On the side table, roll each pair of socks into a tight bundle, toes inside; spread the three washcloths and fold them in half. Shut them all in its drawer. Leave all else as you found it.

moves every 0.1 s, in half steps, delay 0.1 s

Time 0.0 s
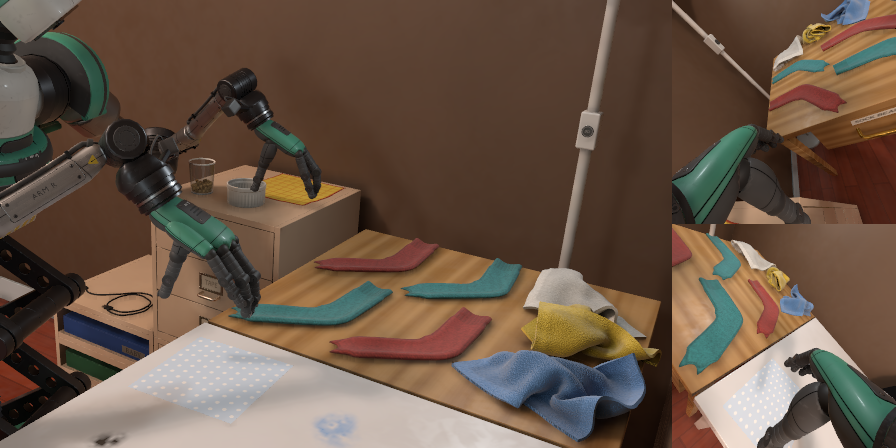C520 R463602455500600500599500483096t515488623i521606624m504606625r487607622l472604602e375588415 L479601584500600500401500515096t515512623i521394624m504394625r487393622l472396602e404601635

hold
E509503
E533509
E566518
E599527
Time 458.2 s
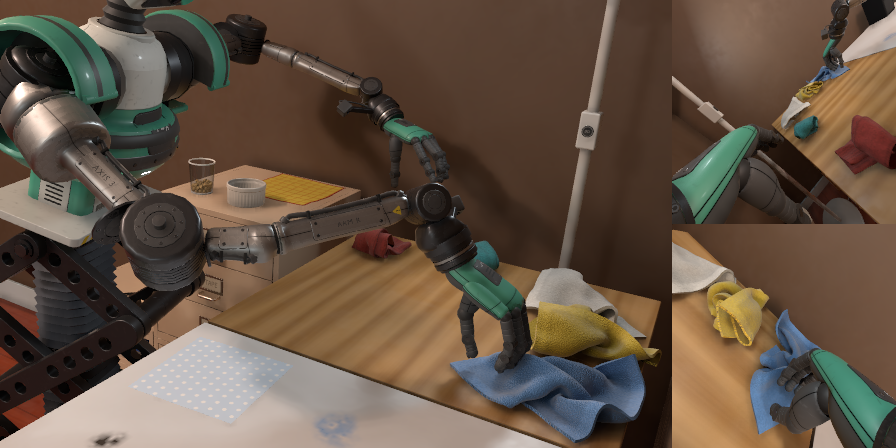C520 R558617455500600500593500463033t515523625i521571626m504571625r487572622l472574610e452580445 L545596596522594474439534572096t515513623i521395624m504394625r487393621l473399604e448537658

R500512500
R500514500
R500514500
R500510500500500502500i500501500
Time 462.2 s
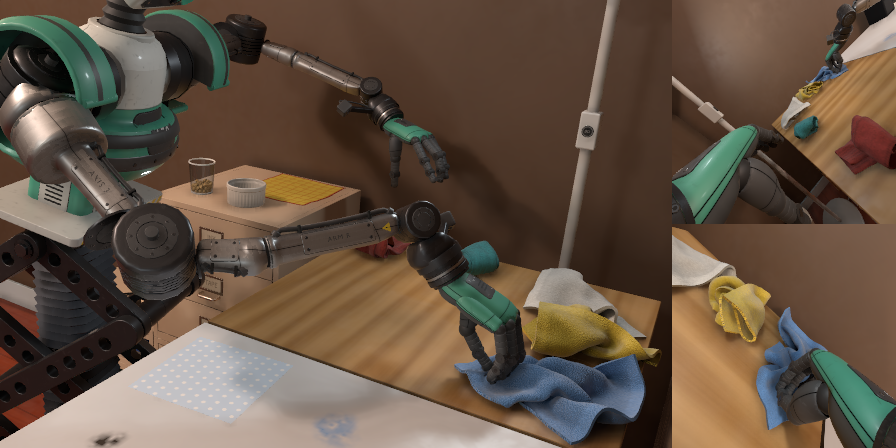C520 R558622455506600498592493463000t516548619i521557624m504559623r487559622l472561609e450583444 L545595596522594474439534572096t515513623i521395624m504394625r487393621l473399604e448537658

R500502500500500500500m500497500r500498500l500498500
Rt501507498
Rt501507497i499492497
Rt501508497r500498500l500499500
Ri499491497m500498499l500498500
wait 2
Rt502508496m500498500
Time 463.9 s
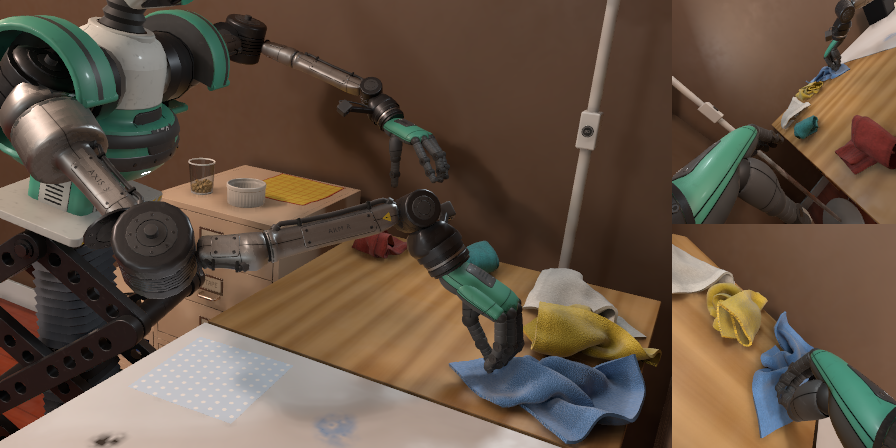C520 R557618455506600497592493463000t515548621i521557625m504554624r487552622l472554610e450582444 L545596596522594474439534572096t515513623i521395624m504394625r487393621l473399604e448537658

Ri500495500m500497501l501499500
Rt501500500i500496499m500499500
Rt500501499i500498499r500502500
R498500500500502502500t500498500i500500499m500503500r500504500l500504500
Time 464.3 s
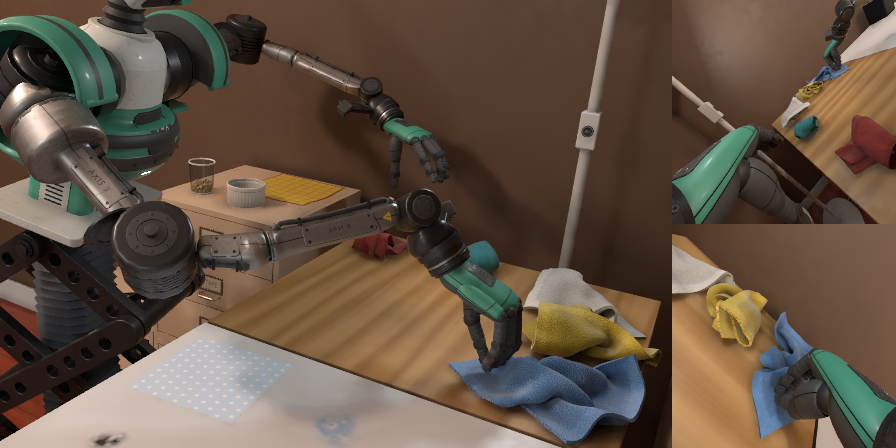C520 R558618455506600497592493463000t515543624i521554626m504552625r487551622l473553610e450582444 L545596596522594474439534572096t515513623i521395624m504394625r487393621l473399604e448537658

Rt500494501i500503500m500505500r500507500l500505500
R498500500502502502500t500491501i500506500m500507500r500508500l500505500
R496502501502504502500t500493500i500504500m500504500l500506500
Rt500493500i500506500m500506500r500507500l500506500
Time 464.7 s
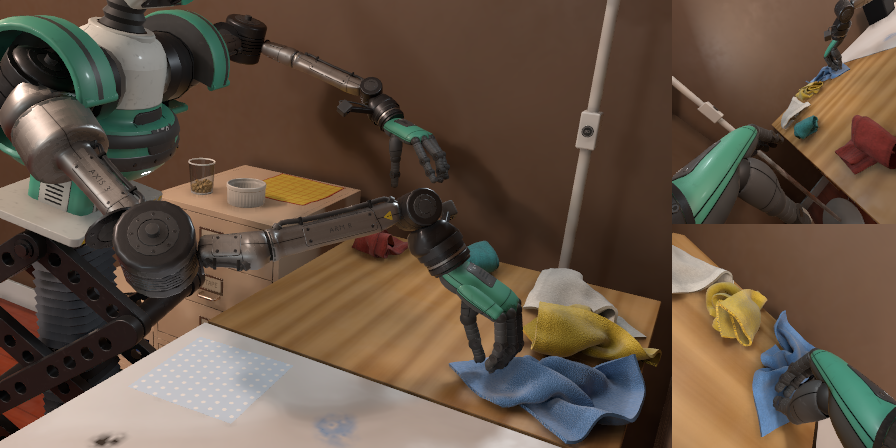C520 R557618455505600498592495460008t515535624i521559625m504559625r487559622l473559609e450582444 L545596596522594474439534572096t515513623i521395624m504394625r487393621l473399604e448537658

R498500500500502502500t500496500i500503500m500503500r500503500l500505500
R498500500500502502500t500494500i500506500m500506500r500506500l500507500
R496500501500504502500t500496500i500504500r500503500
Rt500494500i500506500m500506500r500506500l500507500
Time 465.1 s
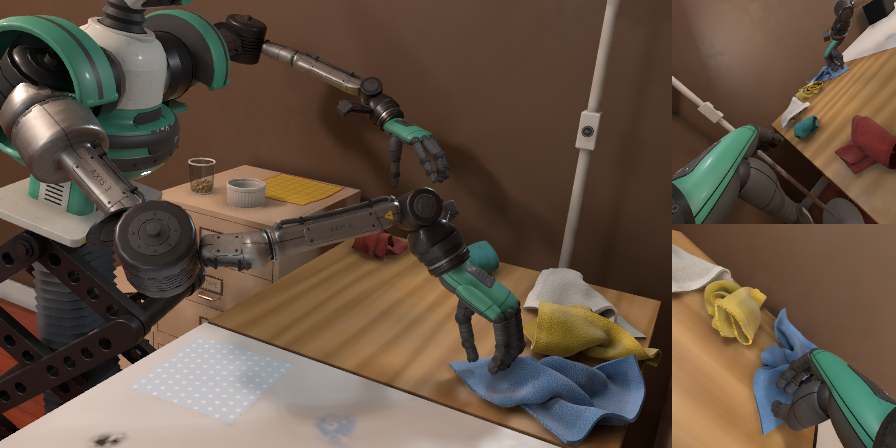C520 R557618455504600499591496459019t515530624i521564625m504564625r487564622l473566610e450582444 L545596596522594474439534572096t515513623i521395624m504394625r487393621l473399604e448537658

R498500500500502502500t500496500i500503500m500503500r500503500l500503500
R498502500501502504500t500494500i500506500m500506500r500506500l500506500
Ri500504500m500504500r500504500l500503500
R496500501502502502500t500494500i500506500m500506500r500506500l500506500
